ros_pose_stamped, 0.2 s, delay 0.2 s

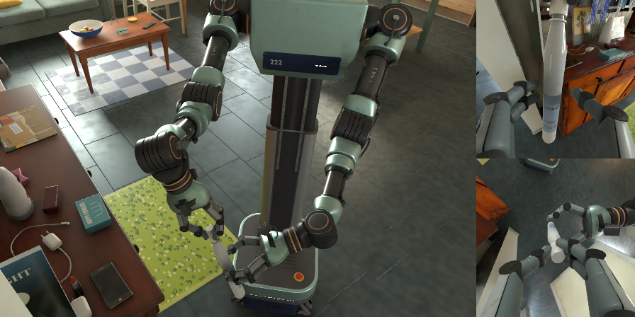R 688 -160 1205, 1 39 -92, -18 91 38, 5, tips 0 -13 145, 12 8 147, -12 11 146. L 687 -119 1094, 32 -88 -34, -95 -30 -11, 48, tips 0 33 145, 12 -32 146, -12 -32 146. Camera 1213 -17 1889, -75 -12 -65, -16 99 1
right_pose: {position: {x: 0.6876, y: -0.1604, z: 1.2049}, orientation: {x: -0.088, y: 0.976, z: 0.195, w: 0.025}}
right_gripper: {position: 0.0052}
right_thumb: {thumb_x: 0.0000, thumb_y: -0.0129, thumb_z: 0.1450}
right_index: {index_x: 0.0115, index_y: 0.0083, index_z: 0.1469}
right_middle: {middle_x: -0.0115, middle_y: 0.0106, middle_z: 0.1462}
left_pose: {position: {x: 0.6868, y: -0.1188, z: 1.0939}, orientation: {x: 0.641, y: -0.508, z: 0.489, w: 0.303}}
left_gripper: {position: 0.0482}
left_thumb: {thumb_x: 0.0000, thumb_y: 0.0331, thumb_z: 0.1454}
left_index: {index_x: 0.0115, index_y: -0.0321, index_z: 0.1464}
left_middle: {middle_x: -0.0115, middle_y: -0.0323, middle_z: 0.1464}

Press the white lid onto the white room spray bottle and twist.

right_pose: {position: {x: 0.6874, y: -0.1602, z: 1.2055}, orientation: {x: -0.087, y: 0.976, z: 0.196, w: 0.025}}
right_gripper: {position: 0.0000}
right_thumb: {thumb_x: 0.0000, thumb_y: 0.0046, thumb_z: 0.1368}
right_index: {index_x: 0.0115, index_y: -0.0061, index_z: 0.1398}
right_middle: {middle_x: -0.0115, middle_y: -0.0065, middle_z: 0.1381}
left_pose: {position: {x: 0.6896, y: -0.1159, z: 1.0939}, orientation: {x: 0.626, y: -0.491, z: 0.527, w: 0.299}}
left_gripper: {position: 0.0332}
left_thumb: {thumb_x: 0.0000, thumb_y: 0.0250, thumb_z: 0.1455}
left_index: {index_x: 0.0115, index_y: -0.0244, index_z: 0.1464}
left_middle: {middle_x: -0.0115, middle_y: -0.0245, middle_z: 0.1464}
